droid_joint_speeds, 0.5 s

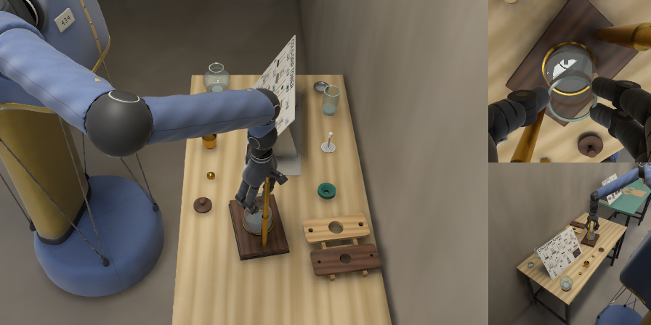R joints 104 37 -125 104 -62 5 -85, 747 -238 148, -1 -1 -100, -49 -87 1, 41, tips 0 -31 176, 15 31 178, -15 32 178. Torso joints 733. Base. Camera 915 -1193 1421, -14 64 -75, 97 22 1

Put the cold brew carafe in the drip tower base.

[-0.02, -0.01, 0.00, -0.01, 0.01, -0.01, -0.01, 0.83, 0.000, -0.027, 0.010, 0.000, 0.021, 0.005, 0.000, 0.022, 0.005, 0.000, 0.000, 0.000, 0.000]
